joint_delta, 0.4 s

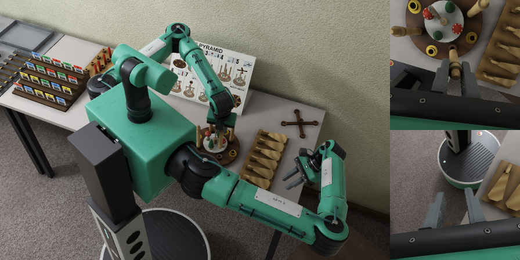R joints 74 72 -87 102 -59 100 -118, 412 -382 189, -59 37 -72, 53 85 0, 30. L joints 92 8 -97 118 82 -92 141, 403 -46 222, 17 11 -98, 51 -86 0, 18. Torso joints 678. Base. Camera -390 -718 1473, 44 46 -77, 72 -70 -1

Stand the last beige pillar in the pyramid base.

R494500506500499501500500 L470496460493453527506482 B500500500
